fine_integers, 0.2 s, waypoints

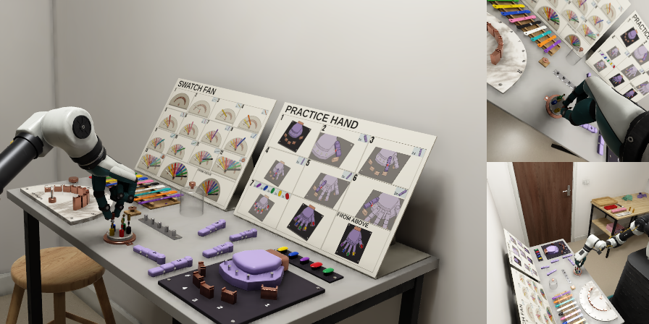R 414 -309 63, 0 0 -100, 100 7 0, 0, tips 15 37 124, 16 57 125, 6 44 67, -10 41 59, -22 40 54. Base. Camera -200 -1371 509, 65 71 -26, 75 -66 5
41396,-30882,6293,21394,22959,18,0,1537,3712,12397,1601,5652,12525,628,4394,6686,-963,4133,5944,-2169,4044,5361,0,0,0

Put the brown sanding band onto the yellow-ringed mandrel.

41430,-30911,6034,21304,23032,20,0,1608,4115,12204,1733,5215,12353,618,4370,6706,-976,4075,6012,-2133,4047,5424,18,56,-3
